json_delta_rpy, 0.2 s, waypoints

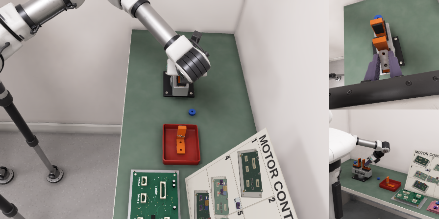R 779 116 133, -1 68 -73, 100 1 0, 19. Base. Camera 682 -535 781, 5 60 -80, 100 0 6

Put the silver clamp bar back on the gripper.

{"arm": {"position": {"x": -0.2, "y": 0.3, "z": -7.3}, "grip": 0.12}, "base": {"forward": 0.1, "left": 0.1, "turn_left": 0.0}}
